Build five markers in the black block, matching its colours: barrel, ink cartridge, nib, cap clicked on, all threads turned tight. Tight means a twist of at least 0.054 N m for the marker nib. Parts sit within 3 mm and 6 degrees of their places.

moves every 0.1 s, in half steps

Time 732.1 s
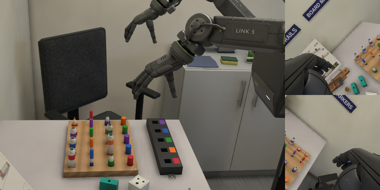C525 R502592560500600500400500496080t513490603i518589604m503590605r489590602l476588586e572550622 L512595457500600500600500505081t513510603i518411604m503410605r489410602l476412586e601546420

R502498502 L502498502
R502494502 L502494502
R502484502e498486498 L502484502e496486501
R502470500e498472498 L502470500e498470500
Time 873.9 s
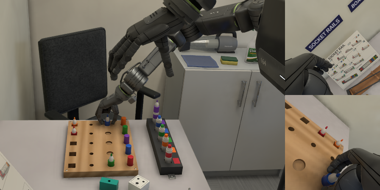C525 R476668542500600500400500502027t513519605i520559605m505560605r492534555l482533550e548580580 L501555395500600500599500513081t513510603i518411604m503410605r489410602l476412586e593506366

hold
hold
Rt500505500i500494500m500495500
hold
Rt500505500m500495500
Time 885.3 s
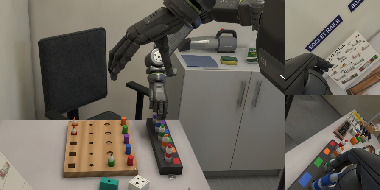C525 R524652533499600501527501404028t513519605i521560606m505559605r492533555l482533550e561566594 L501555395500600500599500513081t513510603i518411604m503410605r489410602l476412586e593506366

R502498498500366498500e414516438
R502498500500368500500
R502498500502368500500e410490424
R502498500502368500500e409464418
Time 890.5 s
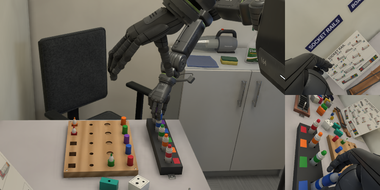C525 R524652533501600501451501413027t512519605i520560606m506559605r492534554l482533548e572563600 L501556395500600500599500513081t513510603i518411604m503410605r489410602l476412586e593506366

R498496500498414500500l500500501
R500496498498398500500r500500501l500500501
R501496496496382499500
R501496494496372501500l500500501
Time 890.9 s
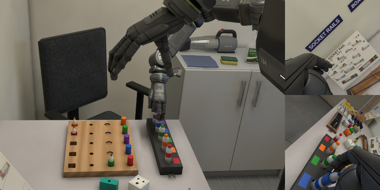C525 R524652534500600501508501400027t512519605i520560606m506559605r492534555l482533549e565564597 L501555395500600500599500513081t513510603i518411604m503410605r489410602l476412586e593506366

R501496496498366500500
R502496498500364500500e415516442
R504498497500364498500e409508433
R502498498502364500500l501499500e408492427
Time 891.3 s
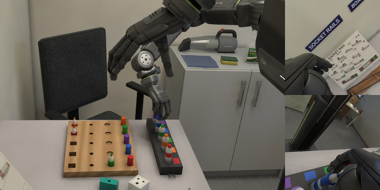C525 R524652533499600499570500429027t512519605i520560606m506559605r492534556l482533550e552568588 L501555395500600500599500513081t513510603i518411604m503410605r489410602l476412586e593506366

R502498500502364500500e404476415
R500498502502364500500e412462414
R500498502502364500500e417454409
R500498502502364502500e430458413
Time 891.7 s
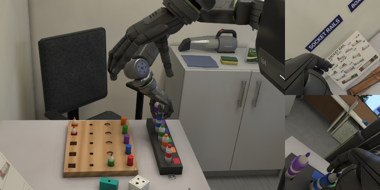C525 R524652533500600498599500510027t512519605i520560606m506559605r492534556l482532550e538563574 L501556395500600500599500513081t513510603i518411604m503410605r489410602l476412586e593506366

R502498502502372502500t500505500i499493499m500495500e444458420
R500498502502390502500e458462434
R502498502502420502500t500505500
R502498502502454500500t500503499i500499500m500499500
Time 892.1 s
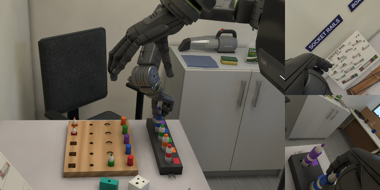C525 R524652533500600499578501562018t512523605i520554605m505554605r492534556l482532550e530556563 L501556395500600500599500513081t513510603i518411604m503410605r489410602l476412586e593506366

Rt501507498i500497499m500498499r500500498l500501499
R502500502t501510498i500496499m500497499l500500498
Rt500504499i500497499m500499499r500500497
Rt500504499i499496499m500498499l500500498
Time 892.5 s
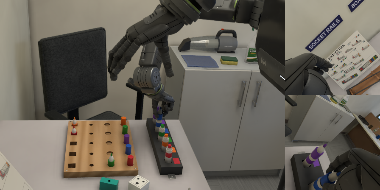C525 R524652533501600500573500569015t513526604i520554605m506554604r492534553l482533548e529556562 L501555395500600500599500513081t513510603i518411604m503410605r489410602l476412586e593506366

Rt500505498i499495499r500500498l501500498
Rr500500498
Rt501506499r500500498l500501498
R502498502500502502500r500500498l500500498
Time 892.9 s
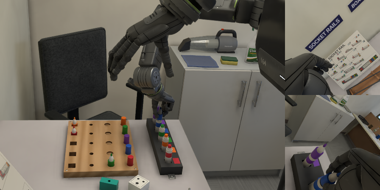C525 R524652533500600500573500569015t513526604i520553605m506553604r492533551l482533546e529556562 L501555395500600500599500513081t513510603i518411604m503410605r489410602l476412586e593506366

R502498502500522502500r500500498l500500498
R502498502500548500500e506506511
R502500502500584500500t501507498i499495499m500497500r500501498l500501499
R502500502500610500500
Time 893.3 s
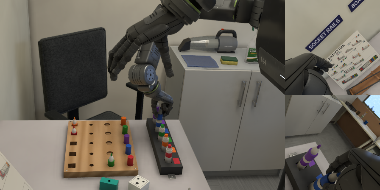C525 R524652533500600500591500542015t512526604i520553605m506553605r492534549l482534544e531556564 L501555395500600500599500513081t513510603i518411604m503410605r489410602l476412586e593505366

R500500502500626500500t501508498i499494498e537516559
R500500502500632500500t501509498m499496499r499501499l500501499
R500500500498636500500i499494498
R502500500498636500500e578528586
